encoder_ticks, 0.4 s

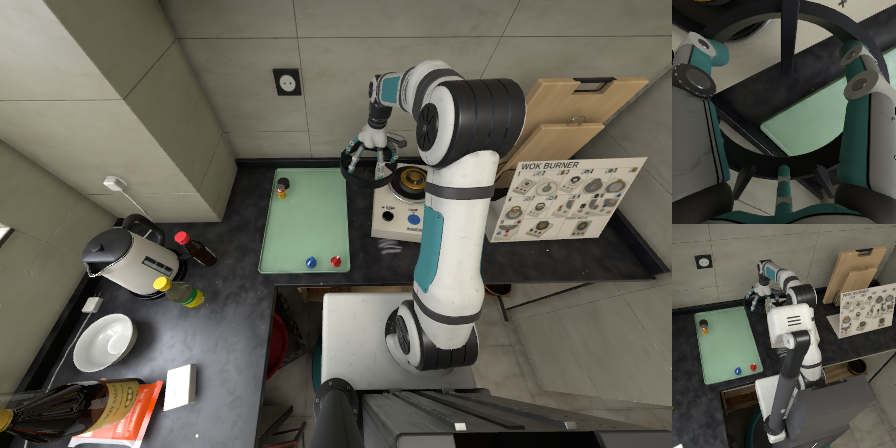R joints -5 30 87 3 63 -90, 647 59 180, -1 4 -100, -5 100 4, 158, tips 0 -89 141, 87 -27 146, 54 74 146, -54 74 146, -87 -27 146. Torso joints 587. Base. Camera 13 187 759, 53 -1 -85, -1 -100 0
1996,2389,3036,2079,2770,1029,158,0,-89,141,87,-27,146,54,74,146,-54,74,146,-87,-27,146,587,0,0,2048

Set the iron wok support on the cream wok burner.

2084,2372,3051,2075,2766,1074,158,0,-142,96,139,-42,89,82,120,89,-83,120,89,-139,-40,89,588,0,0,2048
